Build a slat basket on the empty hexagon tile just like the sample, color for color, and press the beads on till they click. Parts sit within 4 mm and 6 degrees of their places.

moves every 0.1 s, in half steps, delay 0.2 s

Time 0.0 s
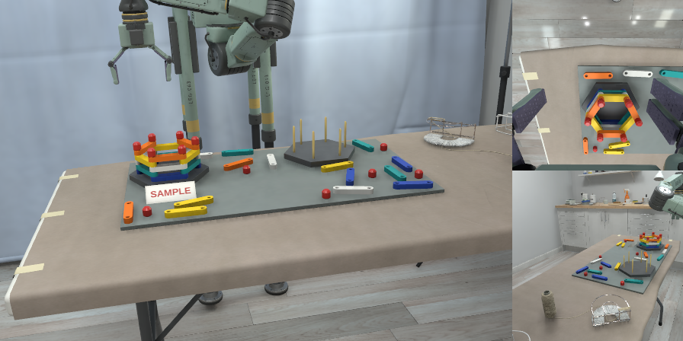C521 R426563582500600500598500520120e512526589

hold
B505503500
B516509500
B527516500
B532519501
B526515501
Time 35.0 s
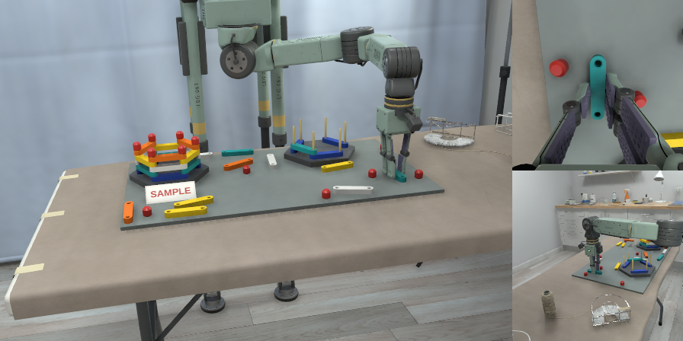C521 R580611535500600500404500473018e572551625

R494464506500504500500
R484446521500510500500
R472440540500520500500
R461436556499528502500e510476553
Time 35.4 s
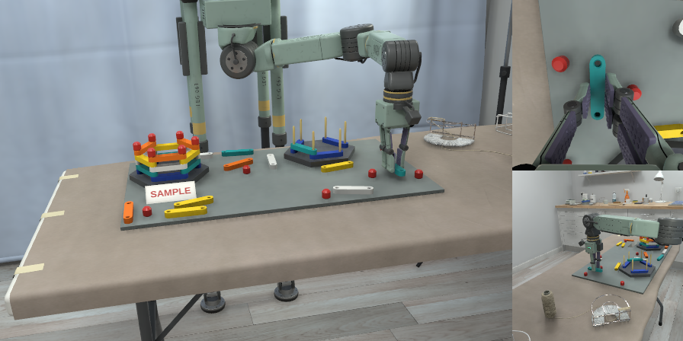C521 R578605537500600500403500477017e572548627

R454438564501532503500
R451442567502534501500
R447446569502536501500
R445462573504534502500
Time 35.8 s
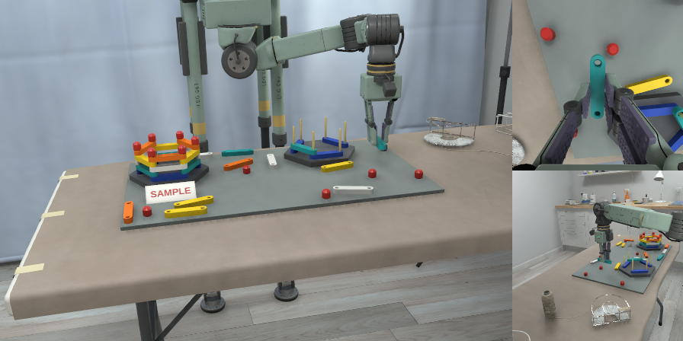C521 R569591550501600499400501500017e574542640

R445480577504534502500
R450494568502530501500
R458502557501524503500
R471504537501516503500
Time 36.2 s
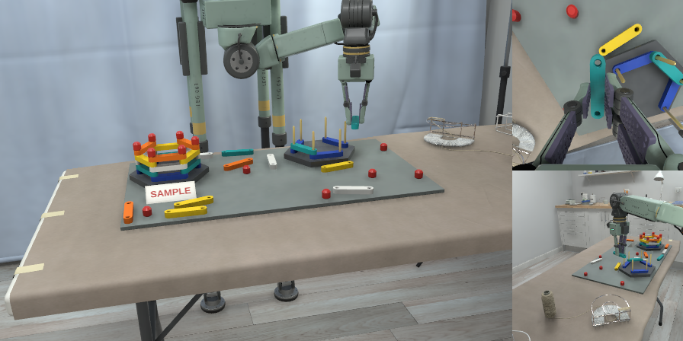C521 R558586565501600499403501524017e574540653

R485504519501508503500
R494502506
R498502504502502501500
hold
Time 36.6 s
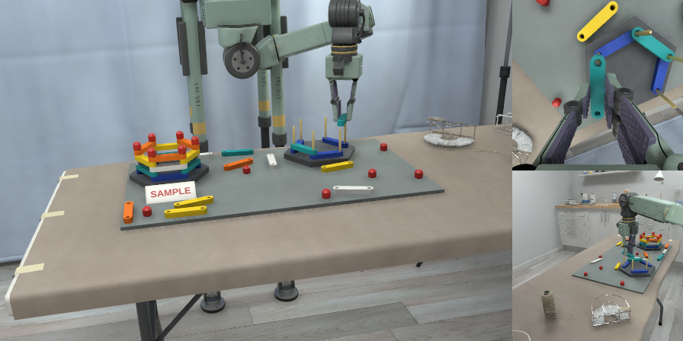C521 R554586571500600500405500531017e575541658

R500500500
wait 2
R500508500
R500520500
R501534498
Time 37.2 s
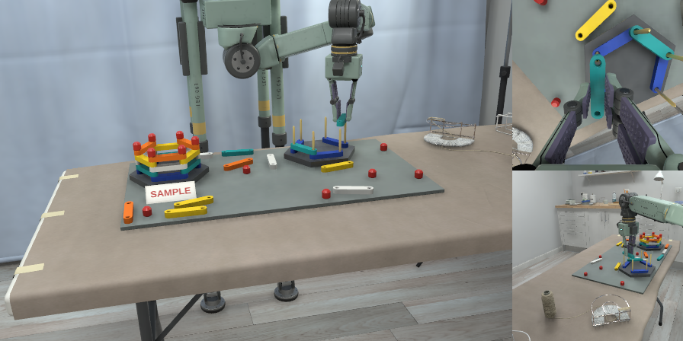C521 R554586571500600500405500532017e575541657

R501544498
R498554499
R498560499
R500544500
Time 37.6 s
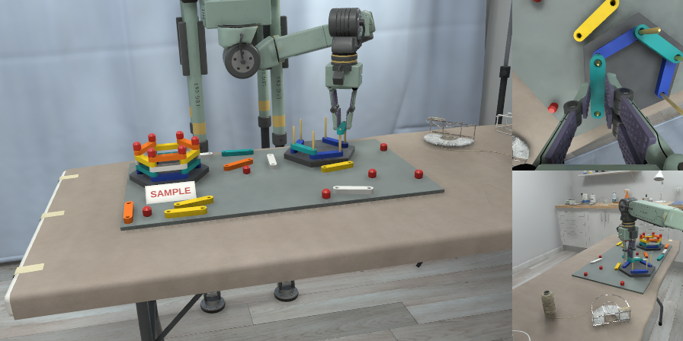C521 R554594571500600500405500532017e575545657

R500526500498500499516
R500510500
hold
hold
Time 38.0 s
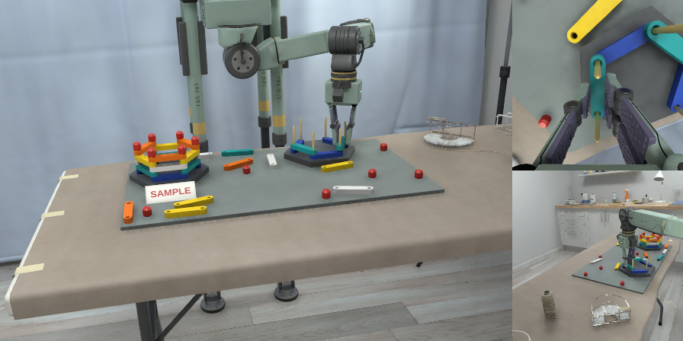C521 R554603570500600500405500532019e576548658

hold
hold
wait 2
R500482500
R500462500
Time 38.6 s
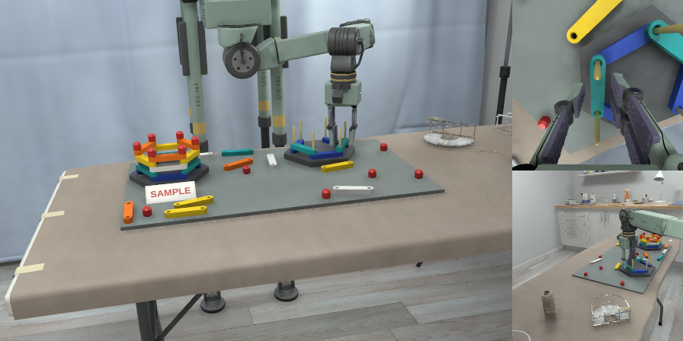C521 R554603570500600500405500532033e576548658

R499440502
R495426502500502500500
R480436503502510501500
R460460506502518501500
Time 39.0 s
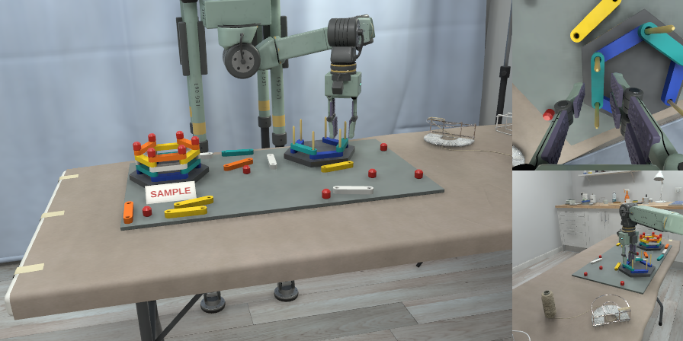C521 R554593571500600500405500532033e575542658

R440480511500526500500
R424492514500532500500
R417500515500536500500
R417502515502536501500
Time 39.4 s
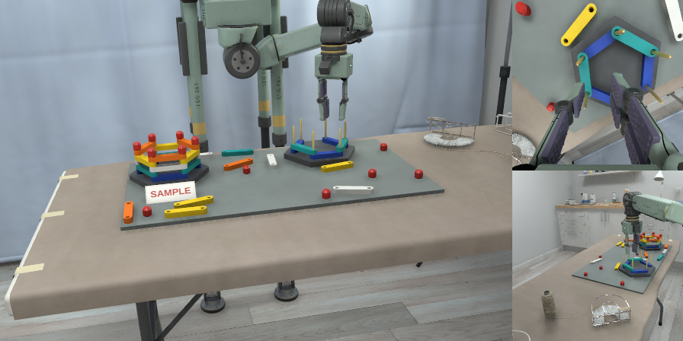C521 R544585573500600500411501546033e574540656

R418502513501536503500
R417500515501536503500
R417500515500536500500
R420502514500536500500
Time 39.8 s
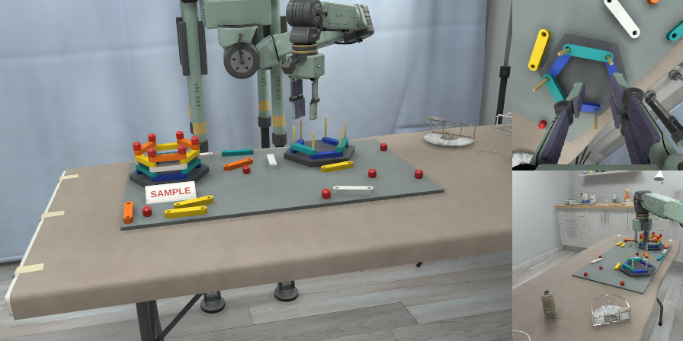C521 R526585576500600500427500568033e574539650

R423514513501536503500
R424526514501536503500
R429538514500536500500
R433546512500536500500
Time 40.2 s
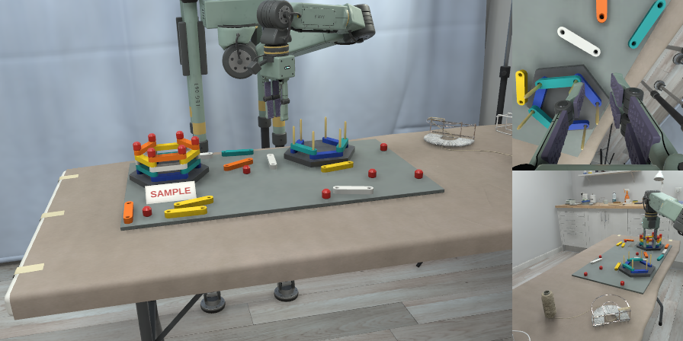C521 R509587579500600500447500585033e573539640

R435548511502536501500e493528437
R435548511501536503500e490528438
R440544511499532502500
R449538511499528502500
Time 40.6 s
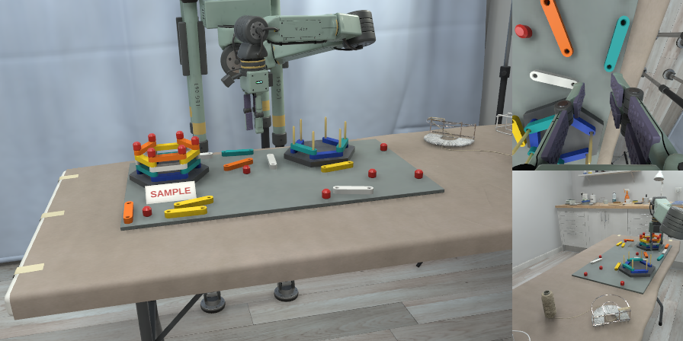C521 R495597582500600500472500596033e571544626

R464526508500520500500
R483512502500510500500
R493504501
R497502501
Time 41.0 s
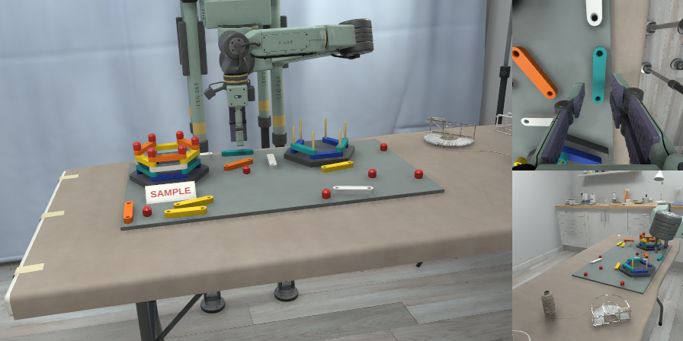C521 R485604584501600500490500599033e568545618

hold
hold
hold
R497508501
R497518501
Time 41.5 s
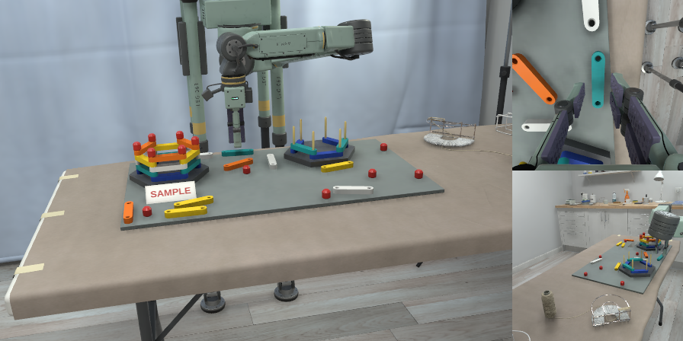C521 R485605584500600500491500600033e568546618

R500526500
R500528500500500500467
R500522500
R500512500
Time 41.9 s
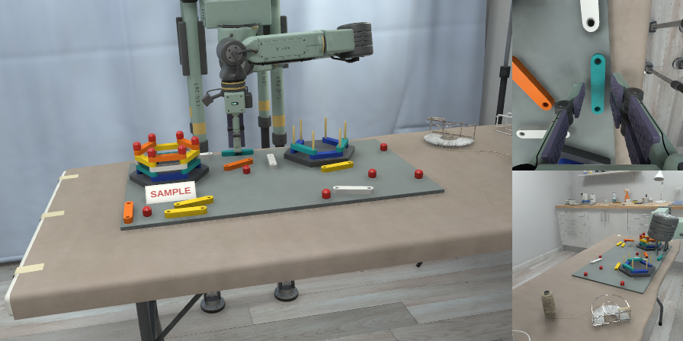C521 R484610584500600500491500600032e568548617

hold
hold
R502484501
R506468501
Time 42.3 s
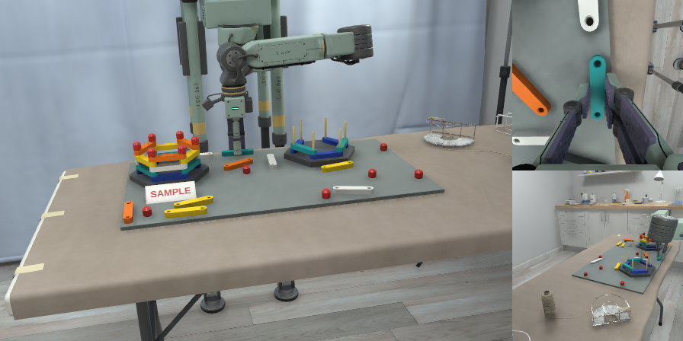C521 R484611584500600500491500600018e568549617

R524452502500498500500
R546444504
R566442508500496500500
R578446512500494500500
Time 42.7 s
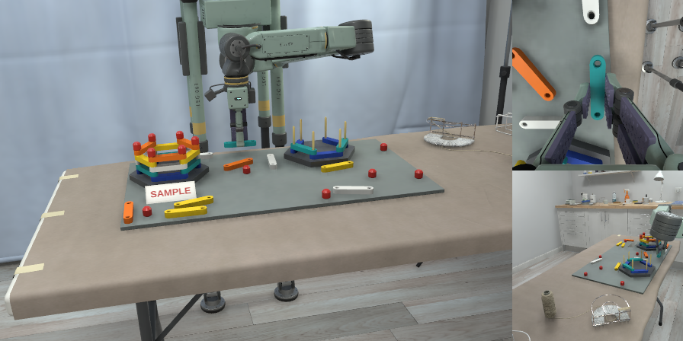C521 R489602584500600500490500599017e571545624

R582450512
R586448512503496499500e513488595
R586456512503494499500e502472594
R589466511501494498500e496466600
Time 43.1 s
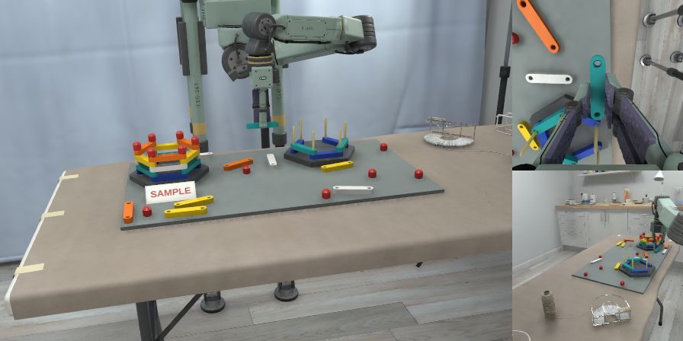C521 R507590587499600500486500599017e575545644

R595482512501494498500e491474597
R593494513500494500500e492496584
R578504510e488490569
R566506508499496497500e485482553
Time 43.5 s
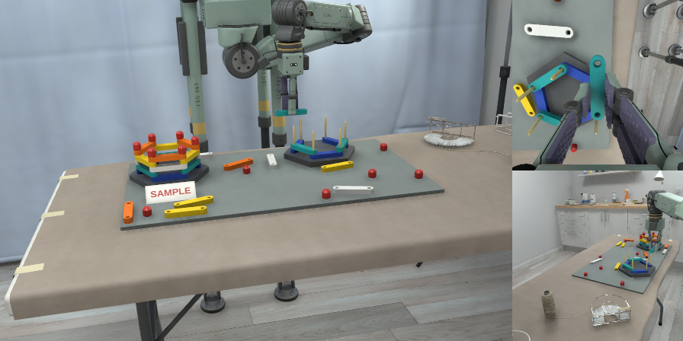C521 R526585589499600500482500598017e574541665

R542504506e490490531
R520502504e498504512
R509502500e499500502
hold
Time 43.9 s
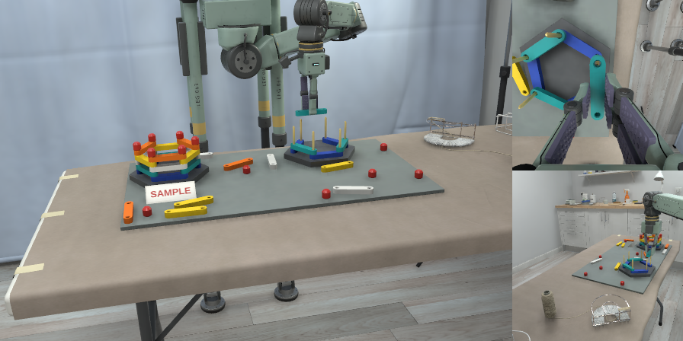C521 R536586590500600500480500598017e572539672

hold
hold
R500508500
R500516500
R500522500
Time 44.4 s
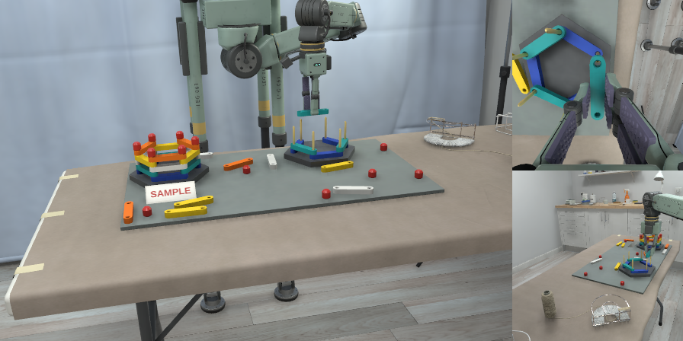C521 R537587590500600500480500598017e572539672

R500526500500502500500
R500538500
R500550500
R500552500
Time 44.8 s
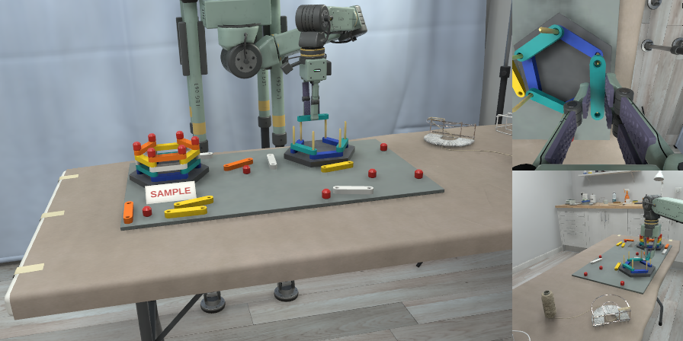C521 R537592590500600500481500598017e573542673

R500548500
R500532500
R500516500500500500516
R500506500
